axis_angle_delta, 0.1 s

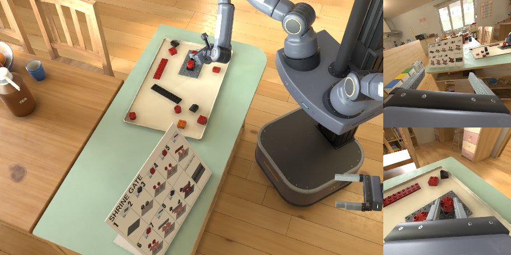R 419 -466 767, 19 -79 -58, -97 -23 0, 31. L 385 480 985, 78 -61 -16, -62 -71 -33, 110. Base. Camera 979 804 2220, -20 -52 -83, -89 46 -7

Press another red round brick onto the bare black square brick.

right position: 0.0 0.0 -0.2; gripper: 4.6
left position: 0.1 -0.1 0.1; rotation: 0.96 -0.29 0.01 0.1
base: 0.0 0.0 0.0
